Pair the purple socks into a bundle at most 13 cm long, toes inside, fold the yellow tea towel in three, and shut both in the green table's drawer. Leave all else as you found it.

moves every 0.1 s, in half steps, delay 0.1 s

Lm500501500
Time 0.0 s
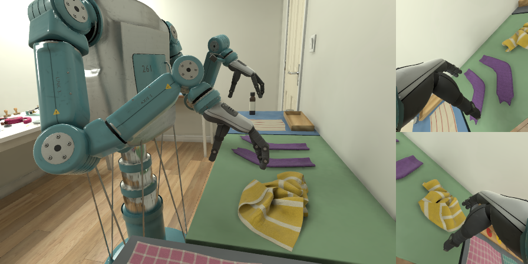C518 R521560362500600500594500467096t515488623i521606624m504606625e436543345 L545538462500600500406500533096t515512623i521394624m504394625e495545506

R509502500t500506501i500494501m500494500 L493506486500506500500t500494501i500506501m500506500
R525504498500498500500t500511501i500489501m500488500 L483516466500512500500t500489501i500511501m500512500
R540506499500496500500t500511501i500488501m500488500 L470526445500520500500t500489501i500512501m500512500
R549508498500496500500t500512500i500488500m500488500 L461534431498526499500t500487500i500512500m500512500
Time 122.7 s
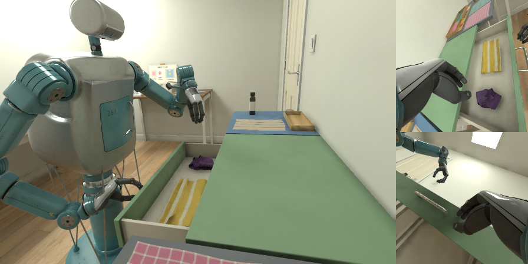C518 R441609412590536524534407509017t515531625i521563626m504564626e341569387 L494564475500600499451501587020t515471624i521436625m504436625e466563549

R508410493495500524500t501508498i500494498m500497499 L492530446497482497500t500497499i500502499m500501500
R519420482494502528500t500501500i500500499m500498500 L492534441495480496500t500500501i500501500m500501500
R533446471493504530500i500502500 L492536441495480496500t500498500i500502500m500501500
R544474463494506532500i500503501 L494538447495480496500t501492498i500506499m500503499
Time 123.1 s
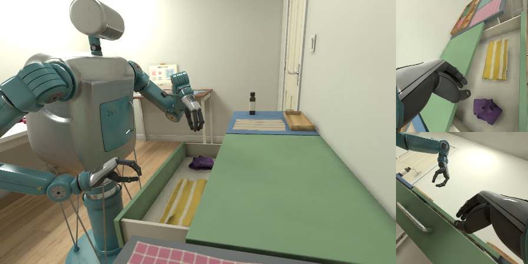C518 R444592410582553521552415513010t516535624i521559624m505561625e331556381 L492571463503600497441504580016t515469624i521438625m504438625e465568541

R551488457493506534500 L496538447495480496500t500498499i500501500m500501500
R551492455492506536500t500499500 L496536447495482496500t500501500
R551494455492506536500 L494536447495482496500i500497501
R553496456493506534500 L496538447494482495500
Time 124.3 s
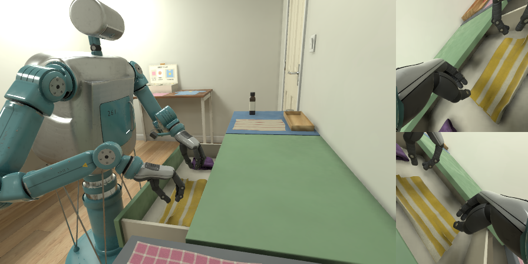C518 R476599385526596504596474510013t515533624i521561625m505561625e373570357 L491598434512599492417515554013t515467624i521439625m504439625e450581518

R525552489499504513500 L496554489498496499500
R505550498 L493552497
R488540503 L486542502e488506512
R476528504500500500500 L478528505
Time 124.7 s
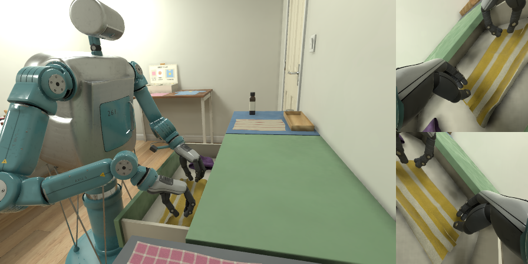C518 R482610383515599502598484508013t515533624i521561625m505561625e381573359 L491610432513599492416515551013t515467624i521439625m504439625e446583518

R471512506 L471512506
R466502506 L465502508
R462496507 L463496509
R461492508 L461492508
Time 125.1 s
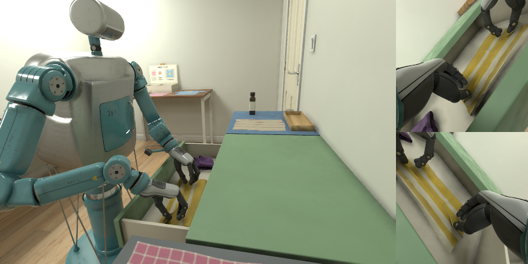C518 R475614384515599502598484508013t515533624i521561625m505561625e376573360 L484614433513599492416516551013t515467624i521439625m504439625e442584520

R458488509 L459490508
R461484508 L461484508
R472466504501496494500 L472464507497502497500
R486444502501494489500 L485444504493504490500e506498507
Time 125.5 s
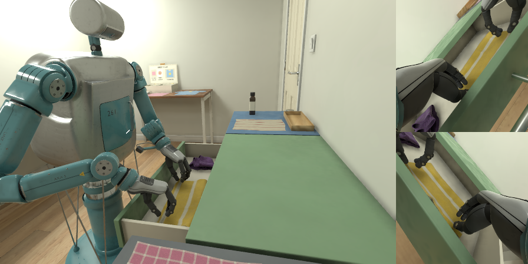C518 R467611386516599502598484508013t515533624i521561625m505561625e368570359 L476611435514599492416516551013t515467624i521439625m504439625e438586522

R493426501502494486500 L493426501492506488500
R497420501503492484500 L499418502491508485500
R500428500502492486500 L502428501492508488500
R500444500501494487500 L502446501493506490500
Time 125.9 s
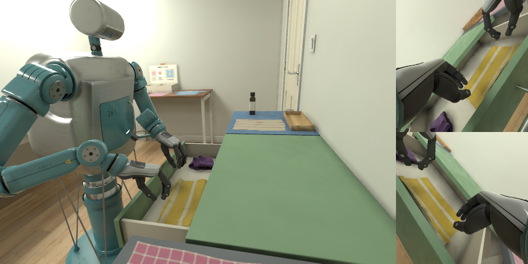C518 R466597386525597504596474512013t515533624i521561625m505561625e363564354 L475597435521597486420526554013t515467624i521439625m504439625e439585523

R500470500 L500470500
R500490500
hold
hold
L500500500
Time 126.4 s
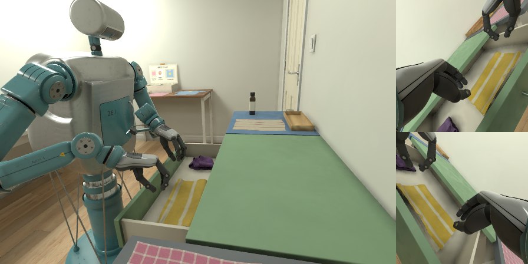C518 R466590386530595505594469515013t515533624i521561625m505561625e362560352 L475590435525595482422530555013t515467624i521439625m504439625e441585522

R496500505500500496500t500494500i500506500m500506500 L506492511502504501500t500506500i500494500m500494500
R484502515501498487500 L514480531505510504500
R472502527504498478500 L525468551508516506500e547480541
R462502535507496470500t500497500 L533458568511522509500
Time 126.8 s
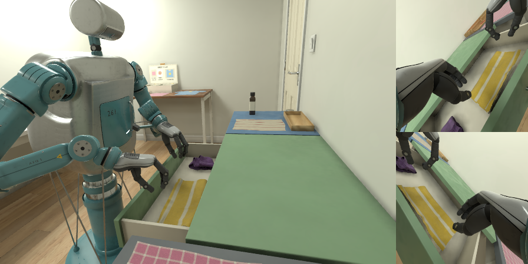C518 R464590388536593506592463515023t515528624i521566625m504566625e359561354 L477587439522596483424528559023t515472624i521434625m504434625e443584525

R457504540507496466500 L537452577513524510500
R454504543507496466500 L537450577513526510500
R454504543507496466500 L537450577513526510500
R456504543507496466500 L537450577512526512500
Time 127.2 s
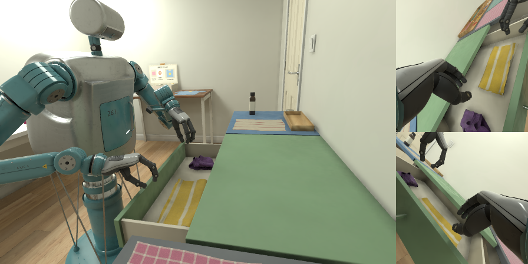C518 R457590395554583511582444515025t515526624i521567625m504567625e342559367 L483579453514598488433519572025t515473624i521433625m504433625e455577537

R458504544508496464500 L536450576512524512500
R457504542508494464500 L536450576513524510500
R457508542508494464500 L532456570513522510500
R459510541508496464500 L527464556511520509500
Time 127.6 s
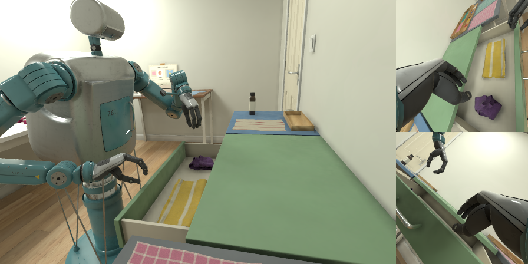C518 R447590405575564518562423514025t515526624i521567625m504567625e332554377 L491567472505600496448506585025t515473624i521433625m504433625e464565549

R466528535507496466500 L517476539507514508500
R478558525506496468500
R490582513506498472500 L501498503
R497592505506498478500
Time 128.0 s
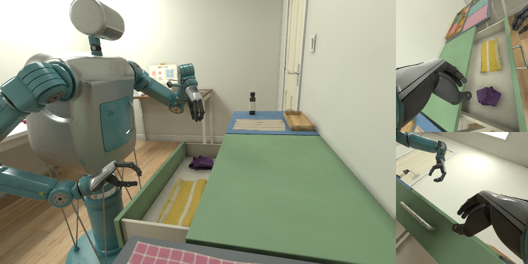C518 R441598412588543522541410511025t515526624i521567625m504567625e332558383 L494562478500600500455500589025t515473624i521433625m504433625e467559554

R502584501505498485500
R503568499503500488500
R501546498503500493500
hold
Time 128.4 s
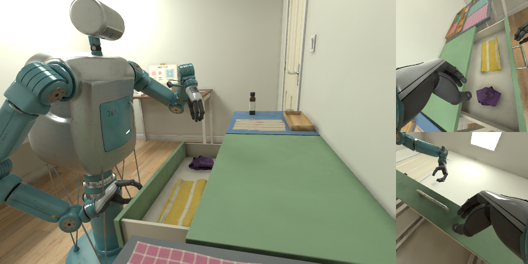C518 R442614412592531524530405508025t515526624i521567625m504567625e343570387 L494562478500600500455500589025t515473624i521433625m504433625e467559554

hold
hold
hold
R513502495
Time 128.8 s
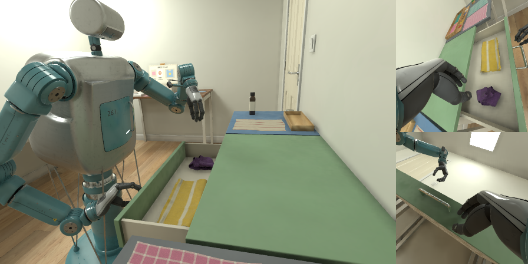C518 R442615412592531524530405507025t515526624i521567625m504567625e345572388 L494562478500600500455500589025t515473624i521433625m504433625e467559554

R525502494
R530502492498500499500
R532500493
R545500488m499502501
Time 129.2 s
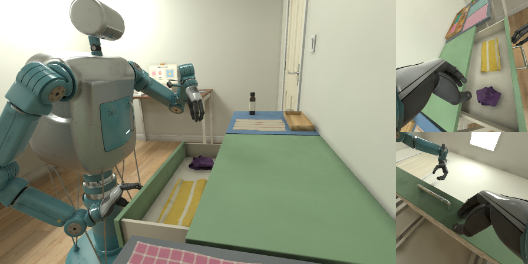C518 R446615411592530524529405508025t515526624i521567625m505565624e347574387 L494562478500600500455500589025t515473624i521433625m504433625e467559554

R563502483
R575502480m499504502
R578502479m499504502
R578502479m499505503
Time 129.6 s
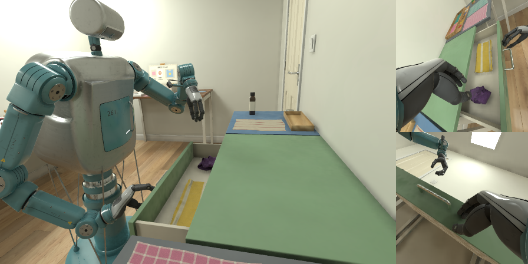C518 R458615409592530524529405508025t515526624i521567625m504565624e354577386 L494562478500600500455500589025t515473624i521433625m504433625e467559554

R578502479
R580500480m499505503
R580500480m499505503
R580502480m499506503
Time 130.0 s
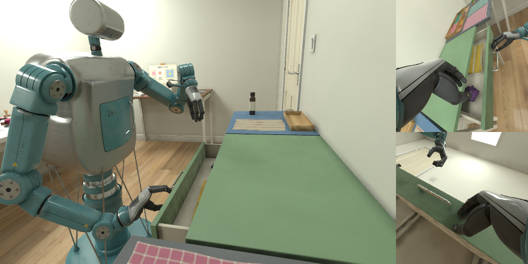C518 R471615405592530524529405508025t515526624i521567625m504565624e365582385 L494562478500600500455500589025t515473624i521433625m504433625e467559554

R580502480
R580500480m499507503
R580500480
R580500480
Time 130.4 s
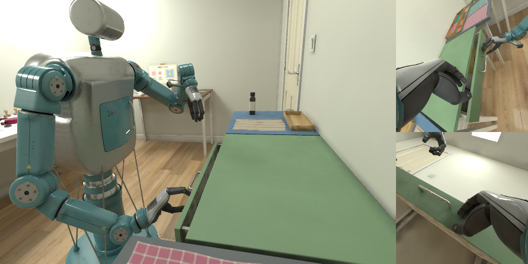C518 R488615401592530524529405508025t515526624i521567625m504566625e378585383 L494562478500600500455500589025t515473624i521433625m504433625e467559554

R579500481
R572500482m500507502
R559500486m500508502
R537500491
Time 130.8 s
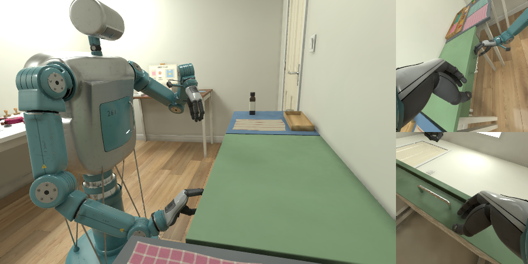C518 R503615398592530524529405508025t515526624i521567625m504566625e392585383 L494562478500600500455500589025t515473624i521433625m504433625e467559554

hold
R507498499499500502500
hold
Rm499508503
